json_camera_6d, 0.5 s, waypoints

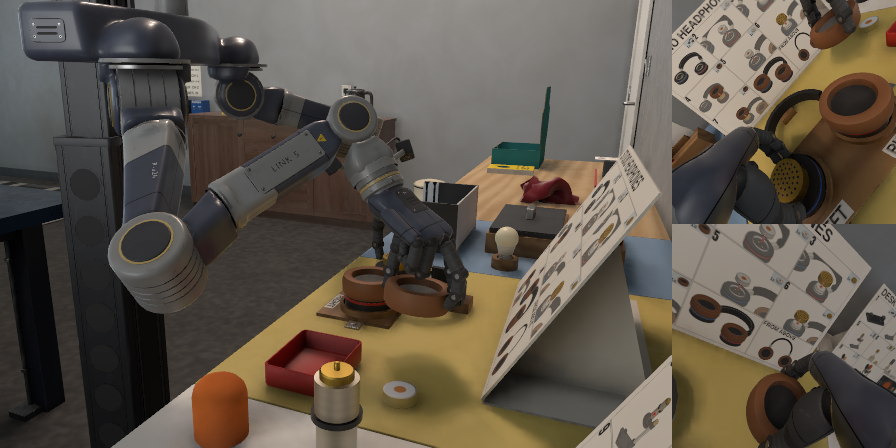R 114 86 758, -1 97 26, 78 17 -60, 84, tips 15 -4 125, 23 96 127, 6 93 126, -10 43 56, -22 42 51. L 112 60 1037, -1 96 26, -77 -18 62, 59, tips 15 -10 124, 24 -84 125, 6 -84 125, -10 -40 62, -22 -41 54. Base. Camera 373, 1 -97 -26
{"right": {"position": [0.114, 0.086, 0.758], "rotation": [0.625, -0.197, 0.756, 0.781, 0.165, -0.602], "gripper": 0.084, "thumb": [0.015, -0.004, 0.125], "index": [0.023, 0.096, 0.127], "middle": [0.006, 0.093, 0.126], "ring": [-0.010, 0.043, 0.056], "little": [-0.022, 0.042, 0.051]}, "left": {"position": [0.112, 0.060, 1.037], "rotation": [-0.642, 0.197, -0.741, -0.767, -0.176, 0.617], "gripper": 0.059, "thumb": [0.015, -0.010, 0.124], "index": [0.024, -0.084, 0.125], "middle": [0.006, -0.084, 0.125], "ring": [-0.010, -0.040, 0.062], "little": [-0.022, -0.041, 0.054]}, "base": [0.000, 0.000, 0.000]}

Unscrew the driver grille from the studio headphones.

{"right": {"position": [0.114, 0.086, 0.758], "rotation": [0.625, -0.197, 0.755, 0.781, 0.165, -0.603], "gripper": 0.069, "thumb": [0.016, 0.039, 0.125], "index": [0.021, 0.079, 0.129], "middle": [0.007, 0.071, 0.122], "ring": [-0.011, 0.043, 0.056], "little": [-0.022, 0.042, 0.051]}, "left": {"position": [0.112, 0.060, 1.037], "rotation": [-0.998, 0.010, -0.060, -0.061, -0.256, 0.965], "gripper": 0.060, "thumb": [0.015, -0.009, 0.124], "index": [0.024, -0.084, 0.125], "middle": [0.006, -0.084, 0.125], "ring": [-0.010, -0.040, 0.065], "little": [-0.021, -0.040, 0.059]}, "base": [0.000, 0.000, 0.000]}
